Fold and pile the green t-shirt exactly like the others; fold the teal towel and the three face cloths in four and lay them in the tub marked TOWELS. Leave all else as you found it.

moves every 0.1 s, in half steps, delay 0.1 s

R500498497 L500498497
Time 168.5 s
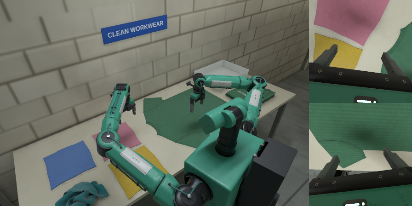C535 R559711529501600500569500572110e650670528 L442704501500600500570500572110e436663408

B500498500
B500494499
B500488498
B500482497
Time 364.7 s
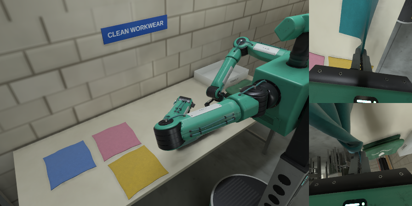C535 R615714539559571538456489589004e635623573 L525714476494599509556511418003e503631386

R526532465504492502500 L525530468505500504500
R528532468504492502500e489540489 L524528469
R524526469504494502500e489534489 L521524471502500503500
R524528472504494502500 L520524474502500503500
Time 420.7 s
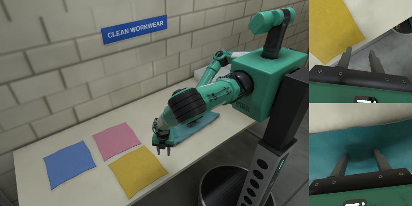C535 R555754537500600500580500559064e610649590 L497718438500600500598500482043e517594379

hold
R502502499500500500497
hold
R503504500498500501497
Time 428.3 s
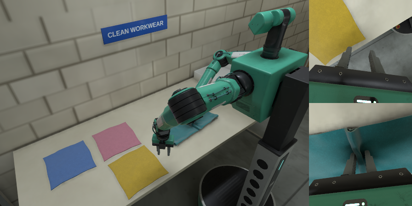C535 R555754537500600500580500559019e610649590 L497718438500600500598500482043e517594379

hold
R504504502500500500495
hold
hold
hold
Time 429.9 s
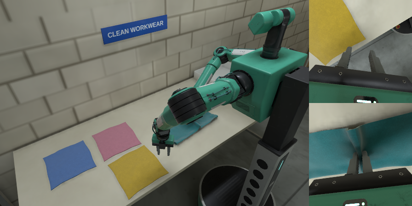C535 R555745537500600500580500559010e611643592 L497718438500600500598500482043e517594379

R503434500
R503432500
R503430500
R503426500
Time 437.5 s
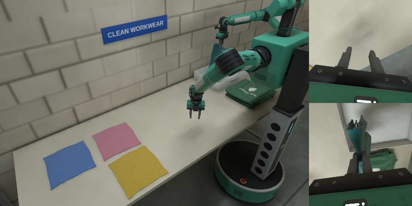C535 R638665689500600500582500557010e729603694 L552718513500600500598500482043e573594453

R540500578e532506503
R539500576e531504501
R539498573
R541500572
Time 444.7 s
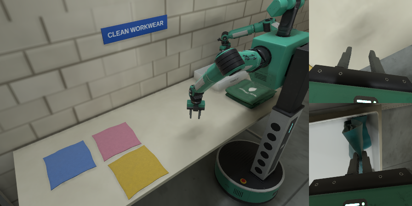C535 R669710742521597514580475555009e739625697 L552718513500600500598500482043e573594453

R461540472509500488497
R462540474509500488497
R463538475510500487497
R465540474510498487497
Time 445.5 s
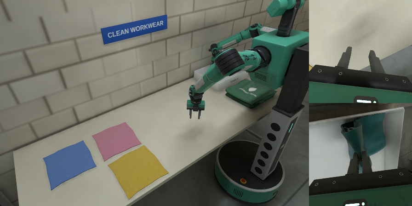C535 R652728732538588527573453550008e711635694 L552718513500600500598500482043e573594453

R471538479509500488500
R474536480509500488500
R475534481509500488500
R477534483507500489500
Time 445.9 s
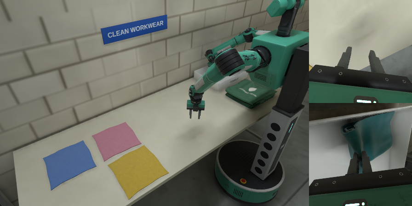C535 R645736728546583532568444547008e698642689 L552718513500600500598500482043e573594454

R479532483507498489497
R482530483507498489500
R485528487507500489500
R486528488508500491500
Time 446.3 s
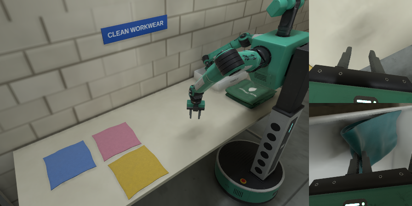C535 R640743725552577536563436544008e687650682 L552718513500600500598500482043e573594453

R487528490507500492500
R491524492507500492500
R494522492505500494500
R498514494502500496500
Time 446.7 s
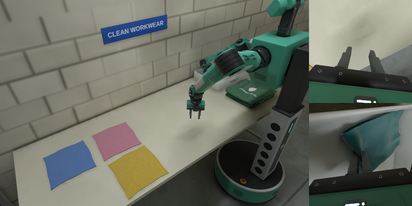C535 R637748723557572540559431541008e679658674 L552718512500600500598500482043e573594453

hold
hold
hold
R501504494
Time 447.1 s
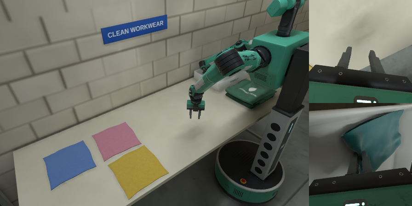C535 R636749723558571540558429540009e676660671 L552718512500600500598500482043e573594454

R497504490496500505500
R493504488495498509500
R492502486493500511500
R491502485492500509500
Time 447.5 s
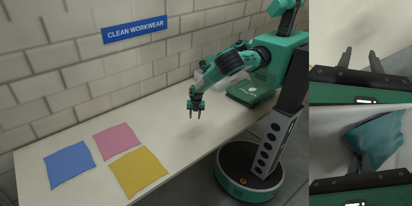C535 R635750721556573539560432541009e677659672 L552718513500600500598500482043e573594454

R489502483492500509500
R491502485493500511500
R493502488495500509500
R497504492495500506500
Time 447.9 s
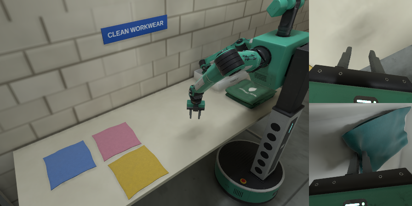C535 R633749719552577536564436544009e678658673 L552718512500600500598500482043e573594454

hold
R502504496
hold
R503502498497500502519
hold
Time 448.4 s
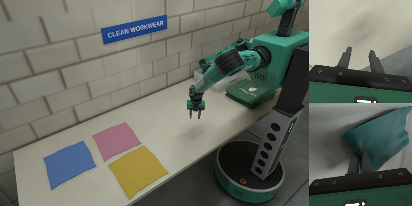C535 R632750718551578536564437544009e678657674 L552718512500600500598500482043e573594454

R503500498
R502498499500500503500
R500496497
R499490496
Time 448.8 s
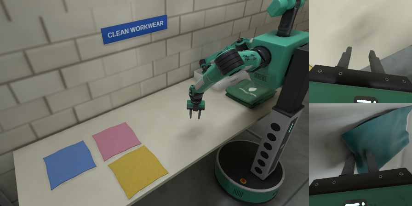C535 R632749718551579535565438545028e679657674 L552718513500600500598500482043e573594454

R496484495
R491476492
R489470489
R491478492
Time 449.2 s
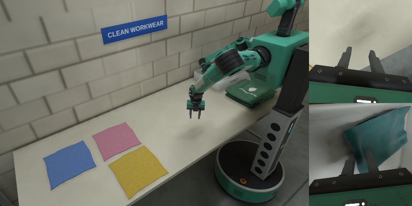C535 R630746717550579535565439545028e679655675 L552718513500600500598500482043e573594453

hold
hold
R504498499
hold
hold
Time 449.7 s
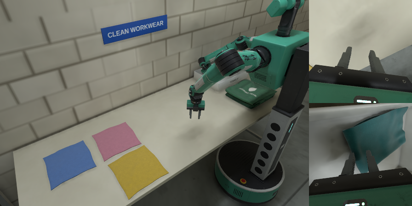C535 R629744716550579535565439545028e678653675 L552718513500600500598500482043e573594453

R495474494
R488452491498500501500
R490440490495500506500
R499444493491500515500
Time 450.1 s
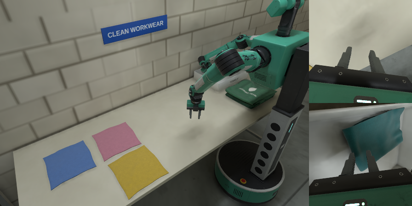C535 R628739715550579535565439545028e679650676 L552718513500600500598500482043e573594453

R509446498486500521500
R517452502483500523500
R524456504482502526500
R528456504482504529500
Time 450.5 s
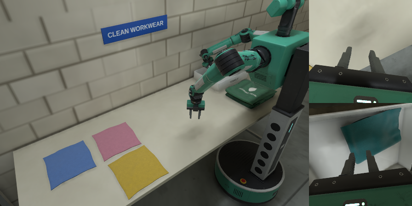C535 R629729714539588527572452550028e690640685 L552718513500600500598500482043e573594453

R533456507482508529500
R540456509482510526500
R543458510486510524500
R543462510487512523500
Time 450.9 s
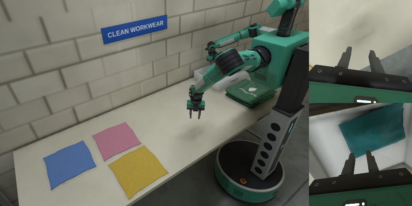C535 R635720715521597514582475551028e710633694 L552718513500600500598500482043e573594453

R541464511488512520500
R540468509489512519500
R535472509489510516500
R531478507491508512500
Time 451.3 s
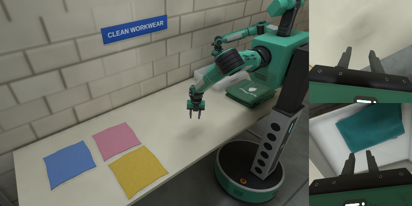C535 R644712717506600504589493545028e728631697 L552718513500600500598500482043e573594453

R517486502495506509500
R507496499
R503500500500500500500
Re490494500
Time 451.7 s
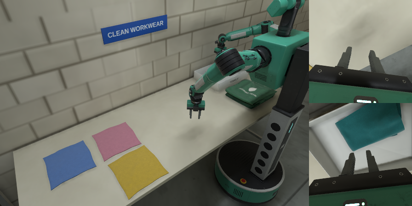C535 R647710718499600500591501541028e735630697 L552718513500600500598500482043e573594453

hold
hold
hold
hold
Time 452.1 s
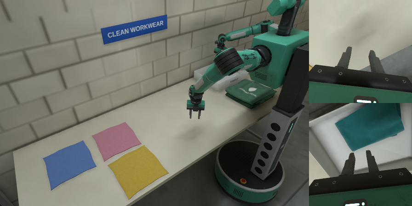C535 R647710718500600500591500542028e734629697 L552718513500600500598500482043e572593454

R488512494500500500492
R472528486500498500500
R458540482500496500492
R451542482
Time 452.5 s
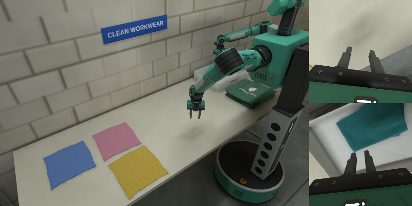C535 R644713717500600500591500542020e731631697 L552718512500600500598500482043e572593454

R448550479500496500497
R447554478
R448562479501496502500
R452568481501496502500
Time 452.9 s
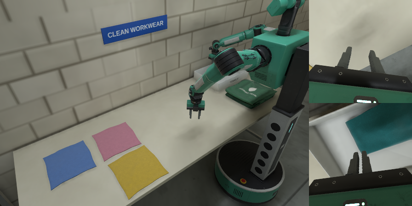C535 R633724713500600500589500545008e718638695 L552718513500600500598500482043e572593454

R463574485500496500500
R474576490500496500500
R488576494500496503500
R496570498
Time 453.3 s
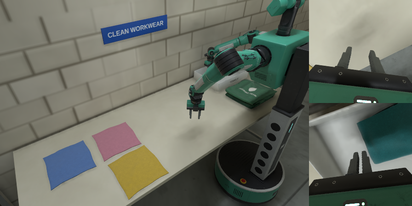C535 R624739710501600500588499547008e707648691 L552718513500600500598500482043e572593454

R505558504501498502500
R508546504
R508526504
hold
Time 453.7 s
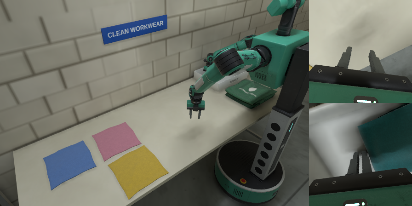C535 R624753711500600500587500549008e703656687 L552718513500600500598500482043e572593454

hold
R502498499500498500500
hold
hold
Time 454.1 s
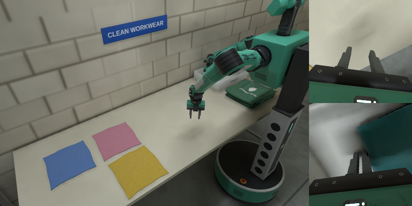C535 R624754711500600500587500550008e703657687 L552718513500600500598500482043e572593454

R510498503
R518498507
R525498509
R526498510
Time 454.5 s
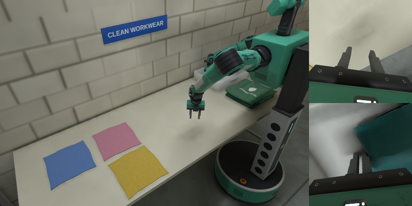C535 R626754712500600500587500550008e705657687 L552718513500600500598500482043e572593454

R527498512
R527498512
R523498510
R519498508
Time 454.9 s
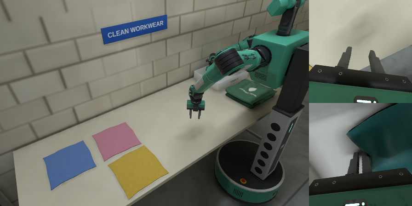C535 R631754714500600500587500550008e709656689 L552718513500600500598500482043e572593454

R512500506
hold
hold
R502498499
R502494499500500500538 L502498503500500500503
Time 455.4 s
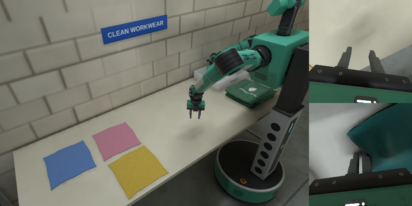C535 R633754715500600500587500550008e711656690 L552718513500600500598500482043e572593454

R494478492 L503496518500502500500
R485460487 L504494535500506500500
R486444488 L503494546500508500500
R494434495e504458512 L504494550500508500500
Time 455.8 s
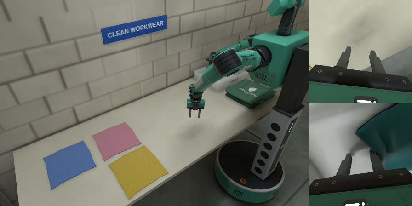C535 R631750714500600500587500550046e711654690 L552718516500600500598500480046e570595454

R499426498 L504494555501510502500
R500420497 L505494559501510502500
R505418491500504500500 L506492564500510500500
R509418483500510500500 L506492566500512500500
